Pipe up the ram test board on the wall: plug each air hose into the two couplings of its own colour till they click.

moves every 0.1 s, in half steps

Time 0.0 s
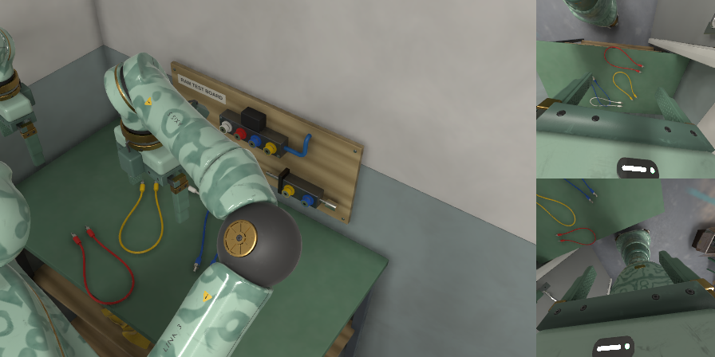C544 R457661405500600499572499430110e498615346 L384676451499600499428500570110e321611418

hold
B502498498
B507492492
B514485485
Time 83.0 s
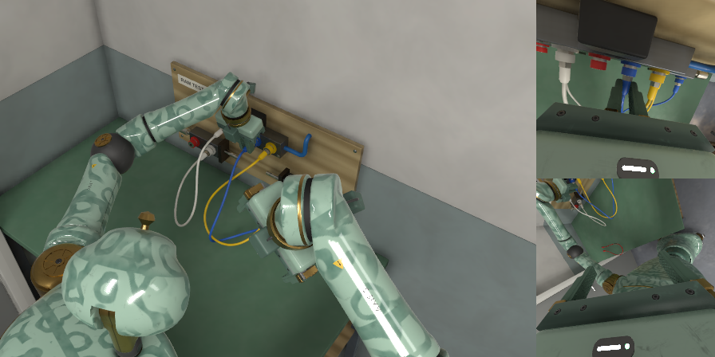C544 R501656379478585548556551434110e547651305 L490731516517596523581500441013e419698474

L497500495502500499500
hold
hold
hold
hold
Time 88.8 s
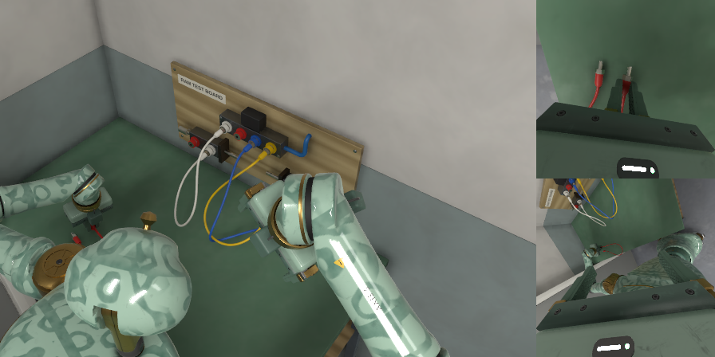C544 R501656379478585548556551434110e546652305 L386783493484597520578500562013e346708435

L560422554498540499500e526488543
L571424564496556499500e534490551
L576428569496562499500e542488557
L579436570498564499500e551490559
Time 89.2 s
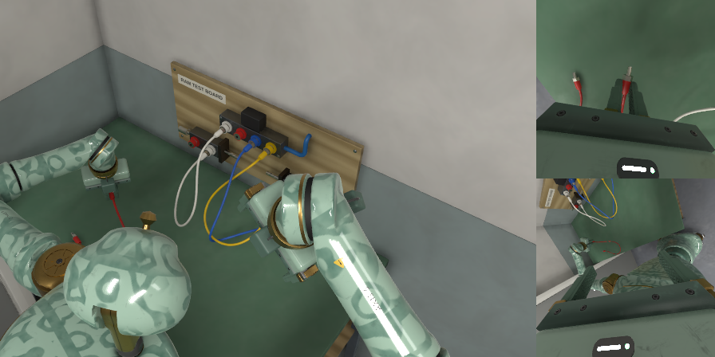C544 R501656380478585548556551434110e546652305 L402764507494598520596501526013e354705447

L582440573498566501500
L582448575500566500500
L584456575500566500500
L586468574502566499500
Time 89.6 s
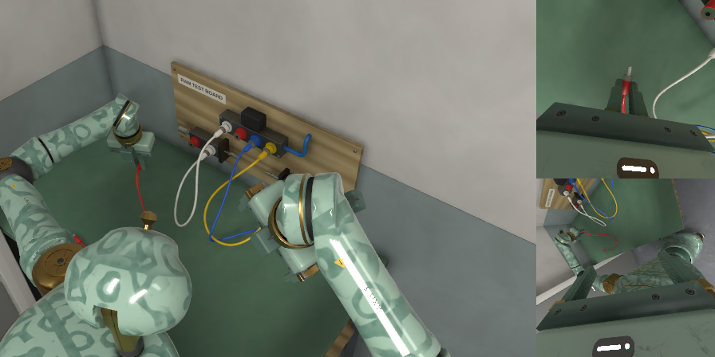C544 R501656380478585548556551434110e546652305 L420753524505598519597500476013e370703461

L585490570504560499500
L579512564504550501500
L559530549506532500500
L540542533506514498500
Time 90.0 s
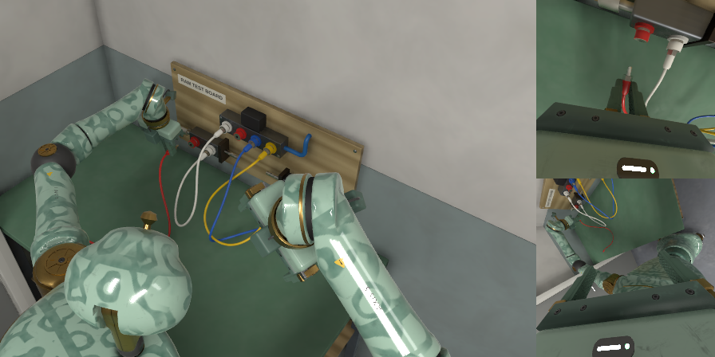C544 R501656380478585548556551434110e546652305 L438755538512598517582500443013e388703470

L525534522505504497500
L515518519
L507506511
hold
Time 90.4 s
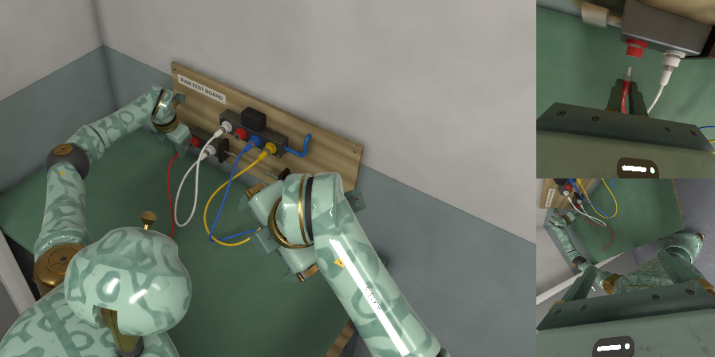C544 R501656380478585548556551434110e546652305 L442760542514597519581500441013e394705472

hold
hold
hold
L503500503
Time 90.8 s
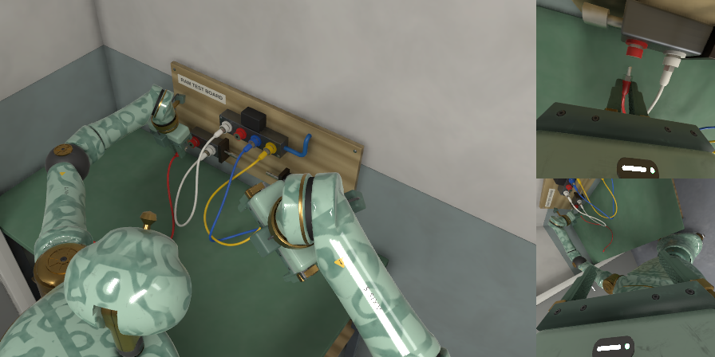C544 R501656380478585548556551434110e546652305 L442760542514597519581500441013e394705472

L508500508
L511500510
L508500508
L506498507
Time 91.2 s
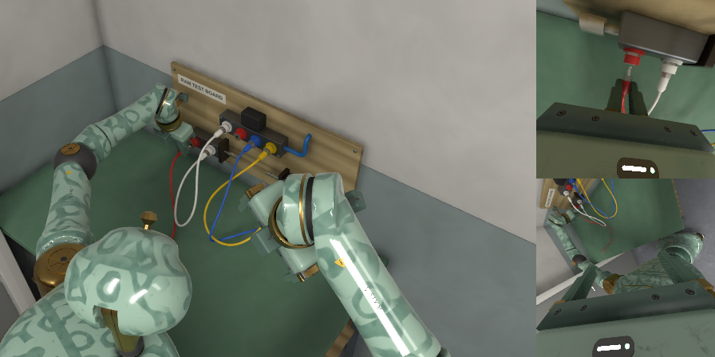C544 R501656380478585548556551434110e546652305 L444760544514597519581500441013e397705473

L504498507
L505498509
L506498507
L503500505
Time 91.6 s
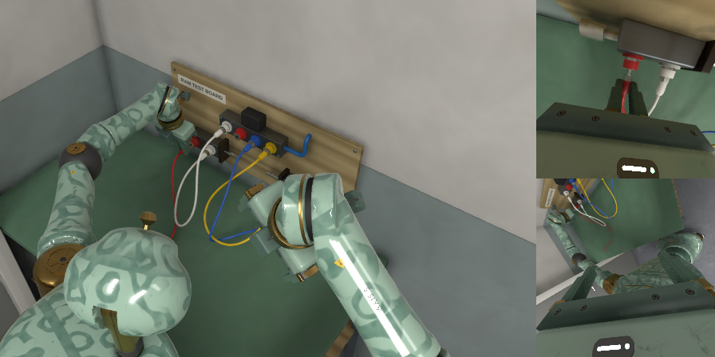C544 R501656379478585548556551434110e546652305 L445760545514597519581500441013e400705473

hold
hold
hold
L506500509502500499500
L510500514
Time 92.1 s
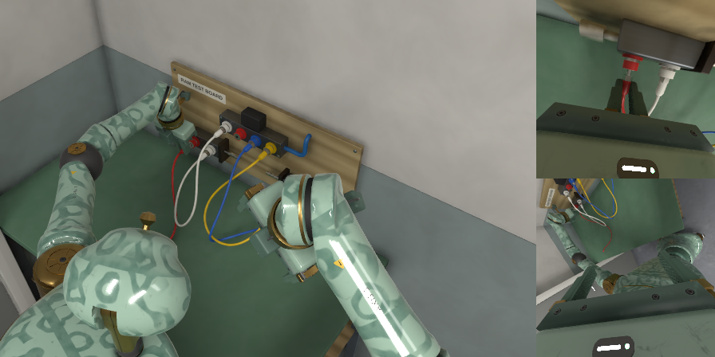C544 R501656379478585548556551434110e546652305 L445760546514597519581500441013e401705473

L513502519504500499500
L514502521505500497500
L516504523507500496500
L517504524
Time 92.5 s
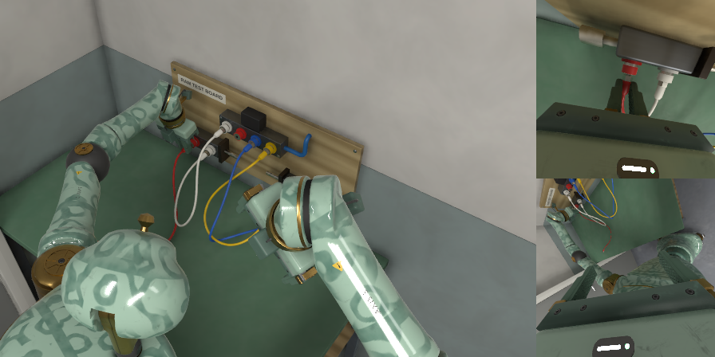C544 R500655379478585548556551435110e546652305 L446760547514597519581499442013e405705474

L514502523
L511502518502500499500
L507502512504500499500
L502502506
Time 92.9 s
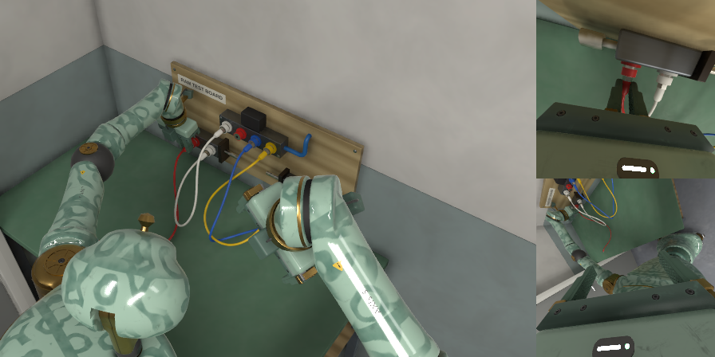C544 R500656379478585548556551435110e546652305 L446760548513597518581500442013e407705474

L500500500e475492498
L499500496502500499500
L499500496
hold
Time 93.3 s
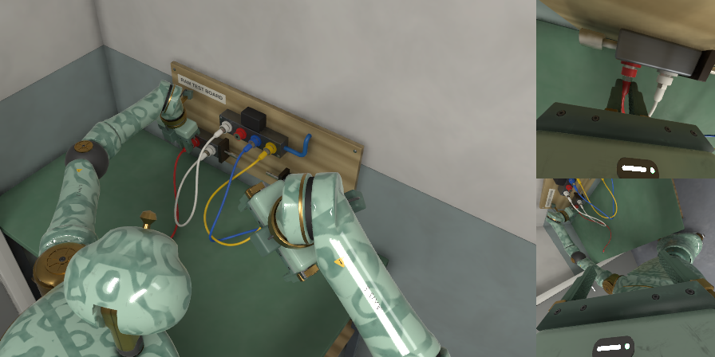C544 R501656380478585548556551434110e546652305 L446760548513597520581501442013e404704474

hold
L499500496500500500516
L499500496
hold
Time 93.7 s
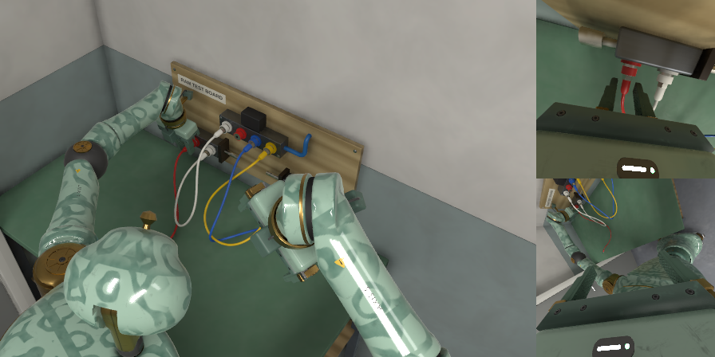C544 R501656380478585548556551434110e546652305 L446760547513597520581501442029e403704474

hold
L498496499
L495478495
L486458487498498501500
L469438475496486501500
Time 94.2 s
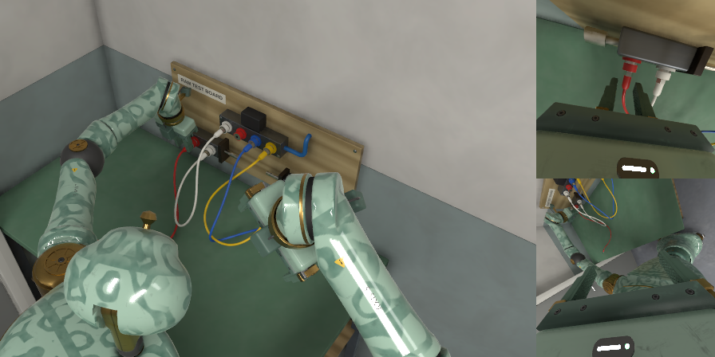C544 R501656380478585548556551434110e546652305 L445755546513597519582500442029e401702473

L452426461496470501500
L431436444496446501500
L416454433496426501500
L408478427498414499500
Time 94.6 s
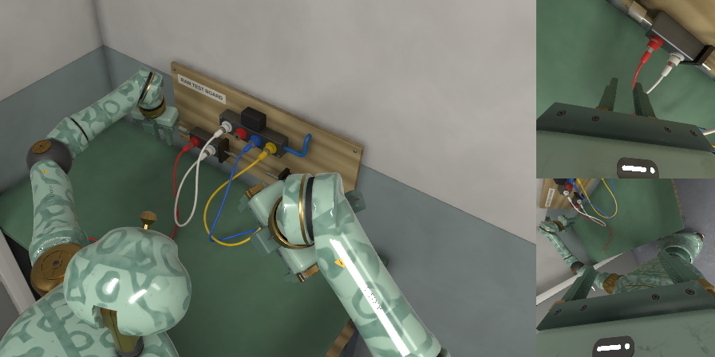C544 R501656379478585548556551434110e546652305 L431742535505598521597500476029e383699468

L407500421499410498500
L408520419500410500500
L408534419500408500500
L412546420501408502500e434522447
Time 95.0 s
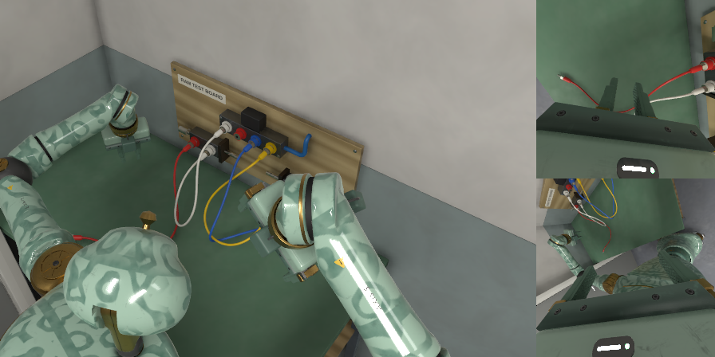C544 R501656380478585547556551434110e546652305 L411746518491597521590499543029e365703457

L415554421501410502500e443524449
L420562424501410504500
L422566426502412506500
L428568430502424506500e466500457
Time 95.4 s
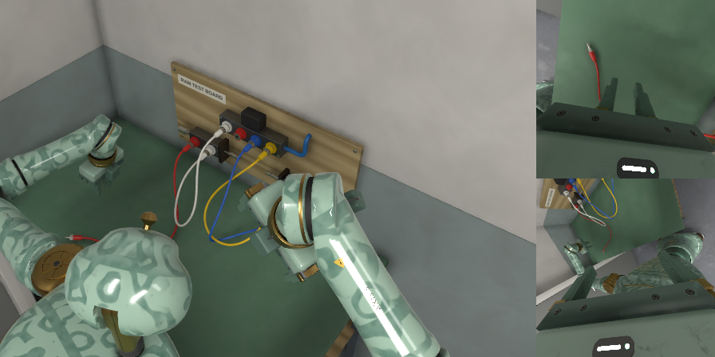C544 R501656379478585548556551434110e546652306 L393759501477597512543499590029e353708446

L436568438502438506500e471492462
L450560451500460506500e477494469
L461550463499478504500e483498476
L475538478e490500484
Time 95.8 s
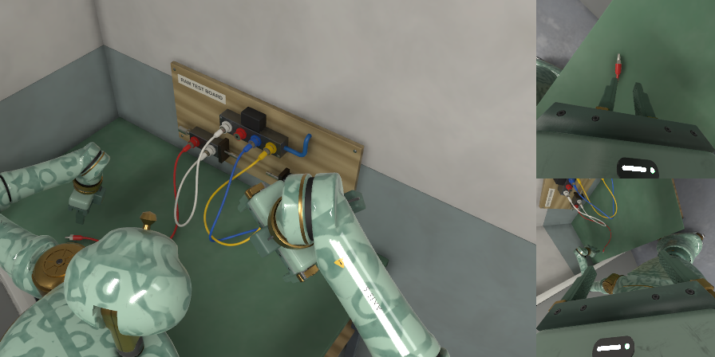C544 R501656380478585548556551434110e546652305 L382772490470595504512500599029e348707438

L485526490501498502500e496504493
L493514496e499504498
Le499506498
hold
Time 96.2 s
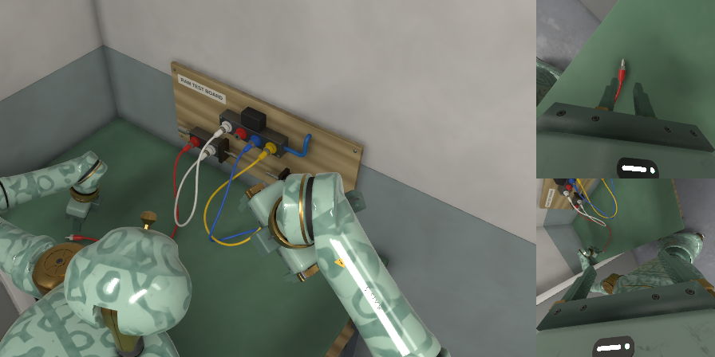C544 R501656380478585548556551434110e546652305 L380776489469595504511500599029e347707437

hold
L495516497500496500500
L492532494500490500500
L490540492500486500500
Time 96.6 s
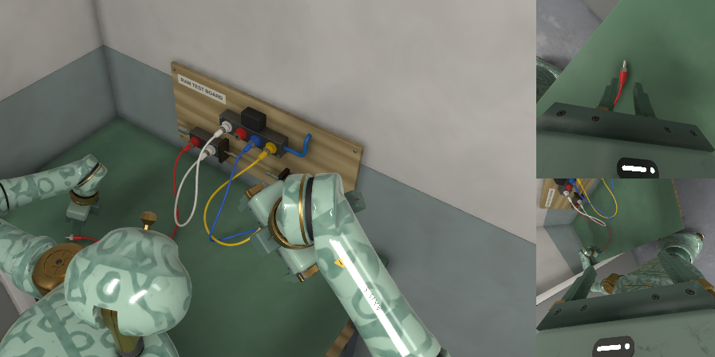C544 R501656380478585548556551434110e546652305 L379779488469595502507500600029e347708437

L490540494500486500500e504496507
L491534496
L491528498500498500500
L491520498
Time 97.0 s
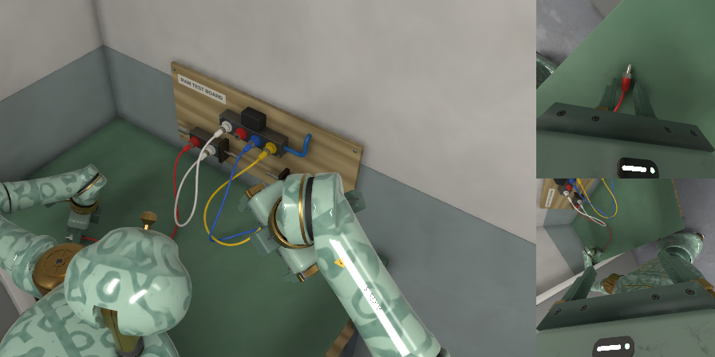C544 R501656380478585548556551434110e546652305 L377787487469595500500500600029e348709439

L494512500
L498506499
hold
hold
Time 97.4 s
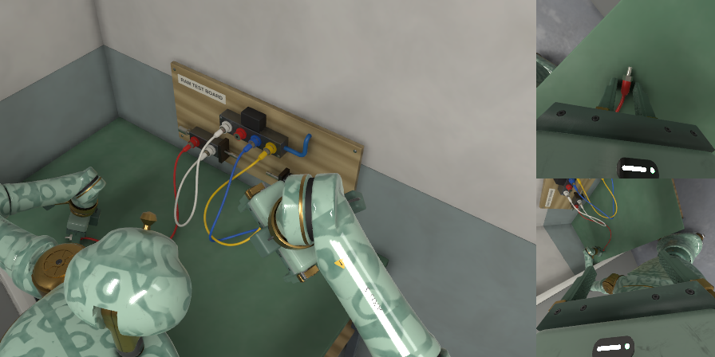C544 R501656379478585548556551434110e546652305 L376789487469595500500500600028e348709439

L500502500500500500472
hold
hold
hold
L500500500
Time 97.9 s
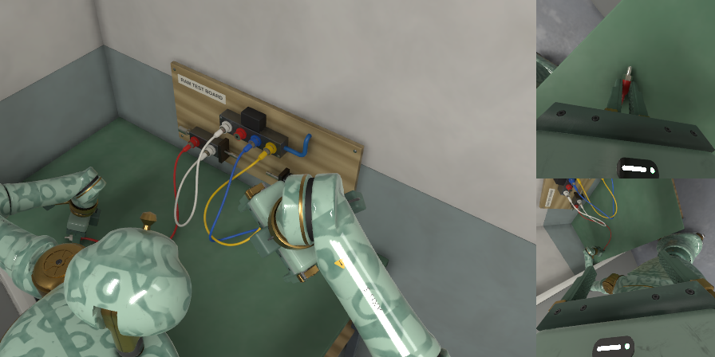C544 R501656379478585548556551434110e546652305 L376789487469595500500500600013e348709439

L506484498
L515464496
L537444490499508498500
L560432486499520498500
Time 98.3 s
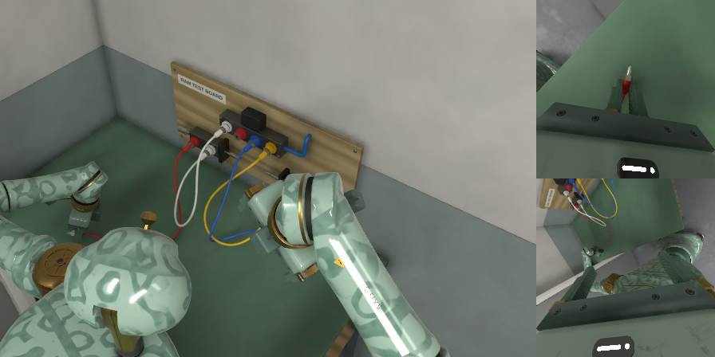C544 R501656380478585548556551434110e546652305 L381782486470595501503500600013e348707438

L582432482499540498500
L599438482498560499500e517492526
L607446484498574501500
L612450486499582498500
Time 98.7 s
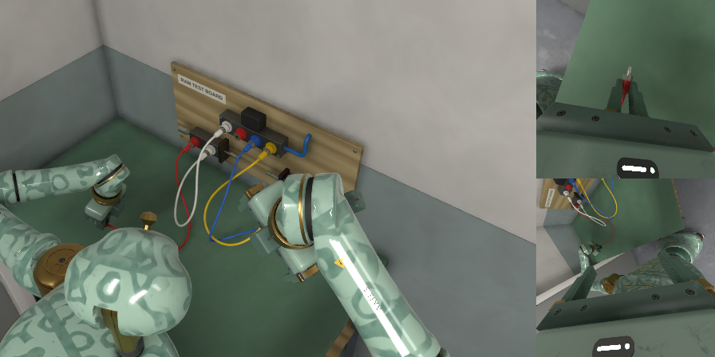C544 R501656380478585548556551434110e546652305 L401768483473595513543500590013e352704444

L613456490499586498500
L617460496498588499500
L616462506498586501500
L614462515500584500500
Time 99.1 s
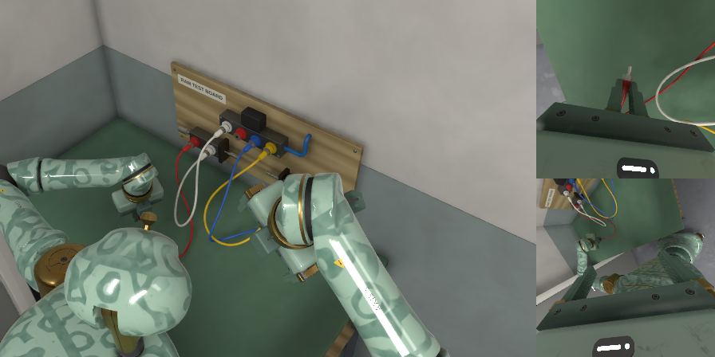C544 R501656379478585548556551434110e546652305 L426759482487596525590501544013e362703455

L612460524499584498500
L608456533499586498500
L601452545500584500500
L596448555502582499500e559490534
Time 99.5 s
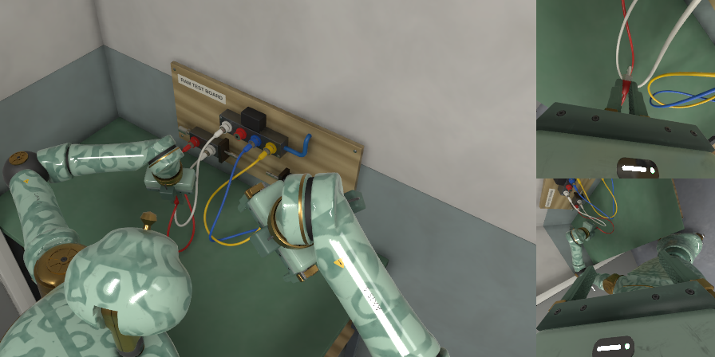C544 R501656379478585548556551434110e546652305 L449750489504596527598501481013e376703465

L587446564501570498500e562484529
L580442568501554498500
L568446569502532499500
L558450569502514499500
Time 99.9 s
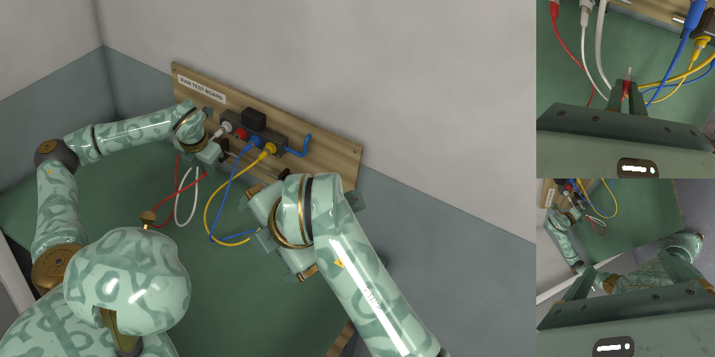C544 R501656380478585548556551434110e546651305 L467738504515596522582500443013e391699471

L545460560
L532468549504500499500
L522480537
L514488527
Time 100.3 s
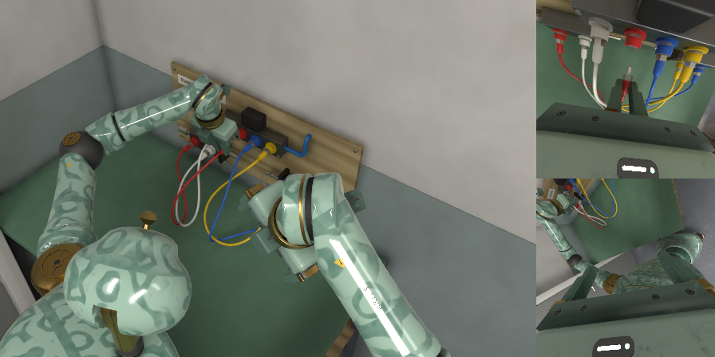C544 R501656380478585548556551434110e546651305 L476731514516596523581500441013e403696473

L506496515
hold
hold
hold
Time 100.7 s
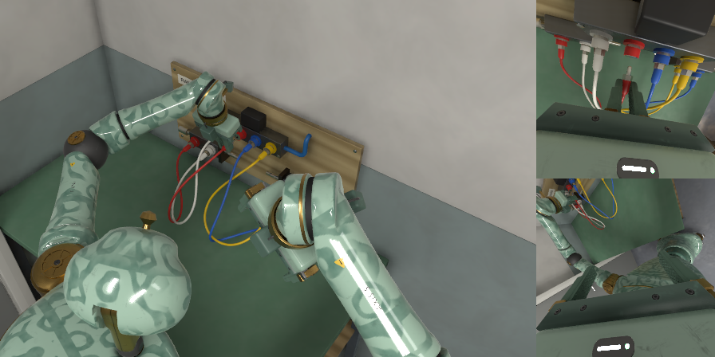C544 R501656380478585548556551434110e546651305 L477731516516596524581501441013e405696474

hold
hold
L502498506
L503498512
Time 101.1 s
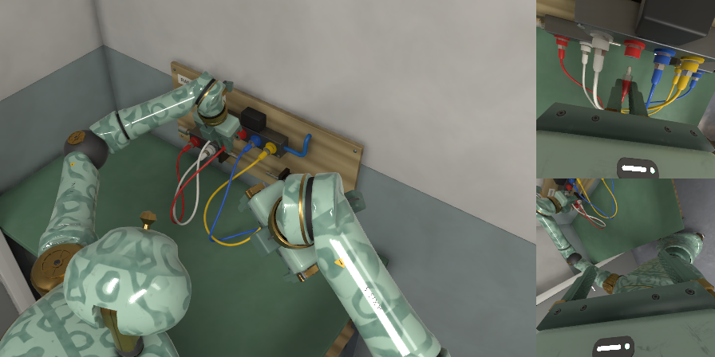C544 R501656380478585548556551434110e546651305 L477731517516596524581501441013e405696474

L505498511
L506498509
L506498507
L506498507
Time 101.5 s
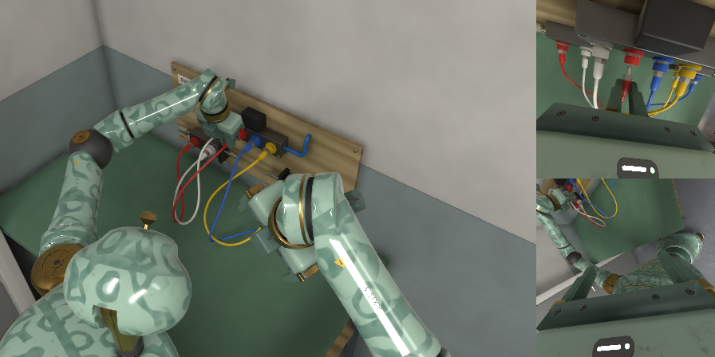C544 R501656380478585548556551434110e546651305 L478731519516596524581501441013e408696474

L506498507
L506500507
L503498505
hold
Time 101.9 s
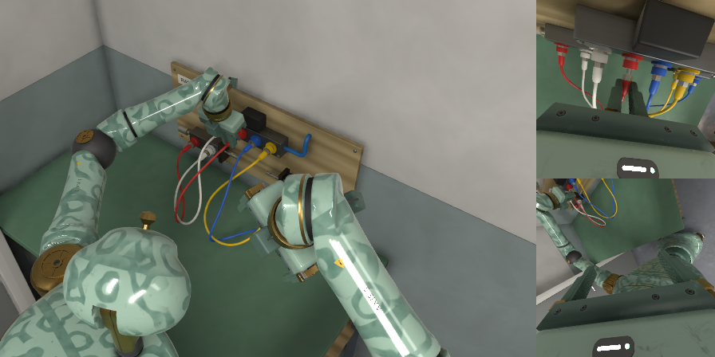C544 R501656379478585548556551434110e546651305 L479731520516596523581501441013e410695474

hold
L505498509501500498500
L510498514
L513500519503500497500
L514500521507500496500
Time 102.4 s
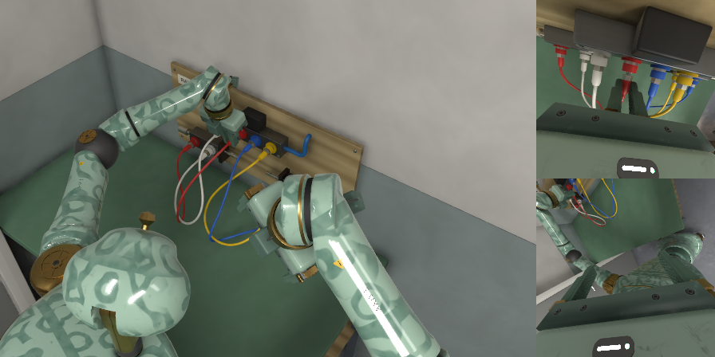C544 R500656379478585548556551434110e546651305 L480731522516596522581500441013e411695474

L515502525
L514500523507500496500
L514500521506500498500
L511500520504500499500
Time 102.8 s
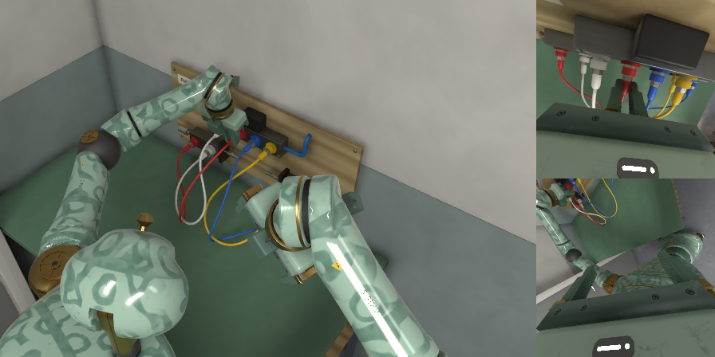C544 R500655379478585548556551435110e546652305 L481731523516596523581500441013e413695474

L507500512
L501500504
L498498501
L497498497501500498500
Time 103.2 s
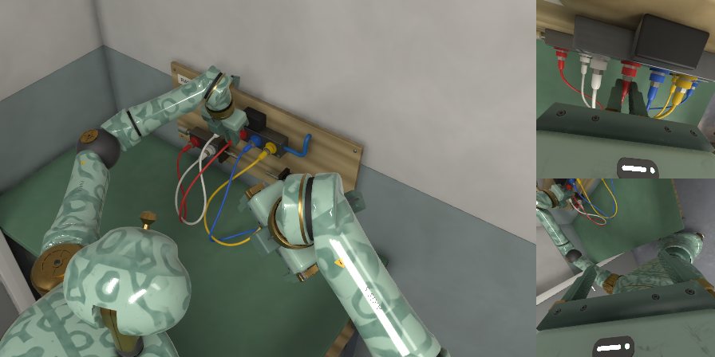C544 R501656380478585548556551434110e547652305 L481731523517596524581500441013e412695474

hold
hold
L499498496500500500516
hold
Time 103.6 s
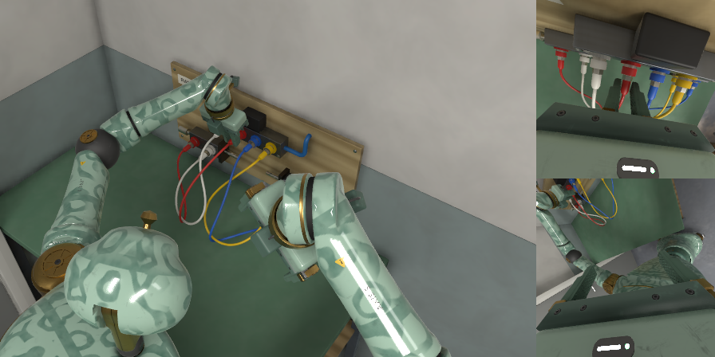C544 R501656380478585548556551434110e547651305 L481731522517596523581500441029e411695474

hold
hold
L499496498
L494478491
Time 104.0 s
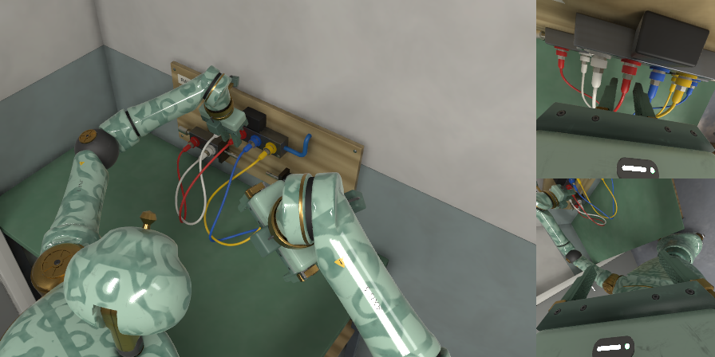C544 R501656380478585548556551434110e546651305 L480730522517596523581500442029e411695474

L487458481
L471436462
L458426443
L448428429
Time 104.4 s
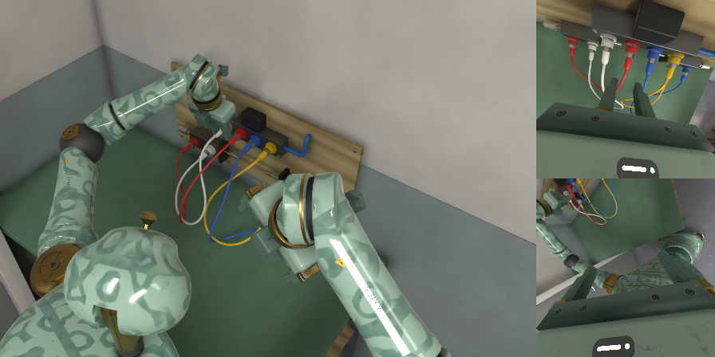C544 R501656380478585548556551434110e546652305 L473716512517596524581500442029e404691473

L444438424500500500538
L450452430
L457464441
L468478457
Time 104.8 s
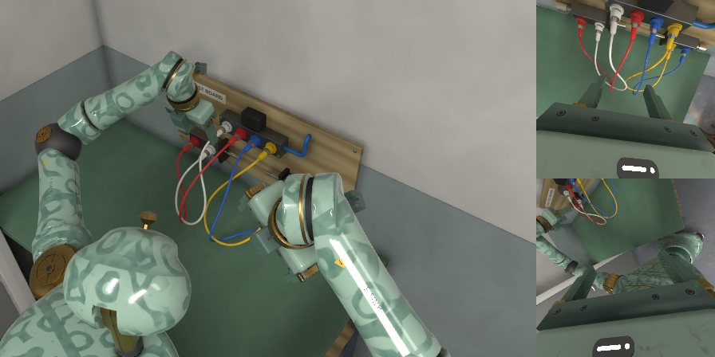C544 R501656379478585548556551434110e546652305 L463707498517595525581500442067e393689470

L480486472
L490494486
L497498495
hold
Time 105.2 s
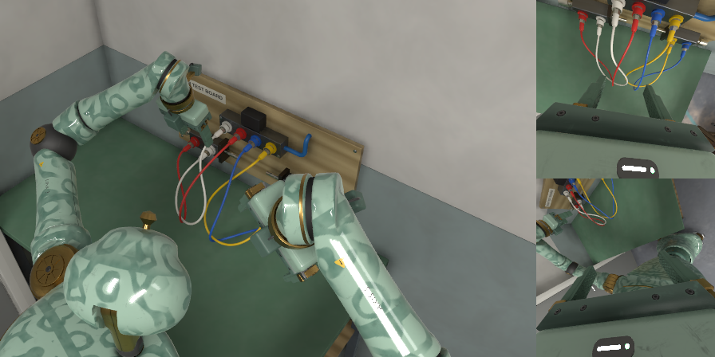C544 R501656380478585548556551434110e546652305 L461706496517596524581500442067e391688469

hold
hold
hold
hold
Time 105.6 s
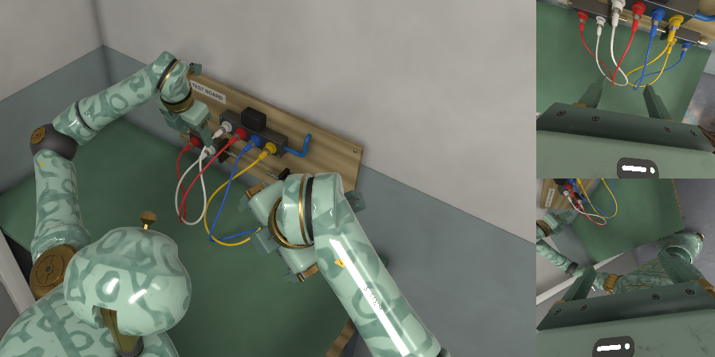C544 R501656380478585548556551434110e546651305 L461706496517596524581500442067e391688469

hold
hold
hold
hold
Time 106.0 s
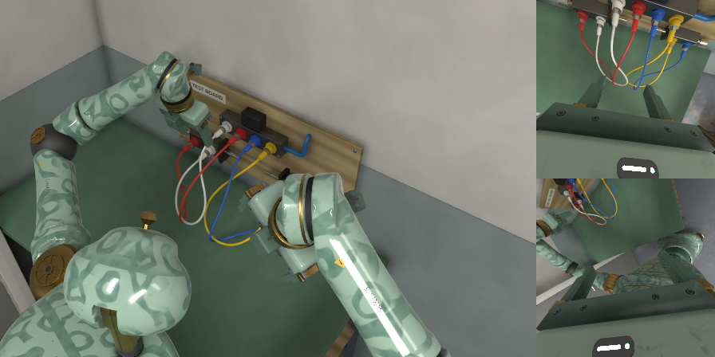C544 R501656380478585548556551434110e546651305 L461706496517596524581500442067e391688469

done
